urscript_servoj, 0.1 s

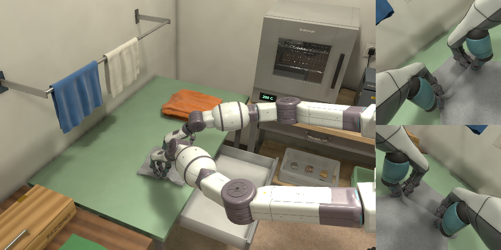R joints 95 23 -80 52 63 -44 19, 1004 -145 828, 2 1 -100, 97 26 2, 0, tips 24 52 150, 29 73 154, 6 71 153. L joints 97 13 -87 52 50 -50 47, 989 0 829, 2 0 -100, -100 9 -2, 1, tips 23 -43 154, 32 -63 155, 6 -65 154. Torso joints 469. Base. Camera 372 1008 1938, 35 -74 -57, -90 -44 1
servoj([1.6579, 0.4101, -1.4003, 0.9019, 1.1079, -0.7612, 0.3267]) # right
rq_move(255) # right
set_thumb([0.024, 0.052, 0.150]) # right
set_index([0.029, 0.073, 0.154]) # right
set_middle([0.006, 0.071, 0.153]) # right
servoj([1.6997, 0.2266, -1.5130, 0.9120, 0.8780, -0.8731, 0.8136]) # left
rq_move(252) # left
set_thumb([0.023, -0.043, 0.154]) # left
set_index([0.032, -0.063, 0.155]) # left
set_middle([0.006, -0.065, 0.154]) # left
set_torso([0.469])
set_base([0.000, 0.000, 0.0000])

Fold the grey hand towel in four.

servoj([1.6738, 0.4189, -1.4099, 0.9189, 1.1132, -0.7727, 0.3374]) # right
set_thumb([0.025, 0.072, 0.142]) # right
set_index([0.029, 0.055, 0.147]) # right
set_middle([0.006, 0.063, 0.150]) # right
servoj([1.7086, 0.2374, -1.5077, 0.9337, 0.8780, -0.8892, 0.8177]) # left
rq_move(255) # left
set_thumb([0.025, -0.076, 0.141]) # left
set_index([0.029, -0.043, 0.145]) # left
set_middle([0.007, -0.056, 0.150]) # left
set_base([0.000, 0.000, 0.0004])
